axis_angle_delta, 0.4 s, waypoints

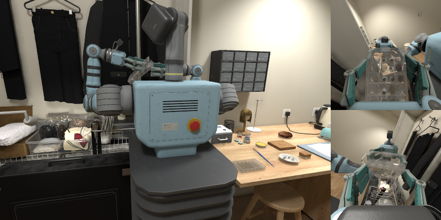R 332 26 743, 5 100 5, 94 -6 34, 88. L 332 72 762, -6 -97 -23, -95 12 -27, 89. Camera -573 168 755, 94 -22 -24, -22 -97 1

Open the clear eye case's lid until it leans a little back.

right position: 0.0 -0.4 -0.2; rotation: -0.69 -0.50 -0.53 0.4; gripper: 7.6
left position: 0.0 0.8 0.5; rotation: -0.39 0.84 -0.37 0.3; gripper: 8.0
